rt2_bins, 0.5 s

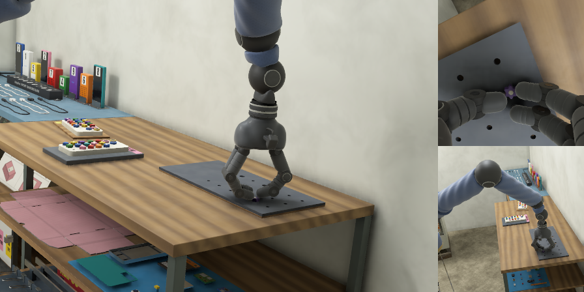R 303 -862 17, 1 0 -100, -1 100 0, 6, tips 0 -16 159, 15 14 161, -15 10 160. Base. Camera -1001 -502 429, 95 -20 -22, -18 -98 9

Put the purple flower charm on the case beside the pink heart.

0 134 136 155 128 128 127 255 128 128 128 128 128 128 128 128 128 128 128 128
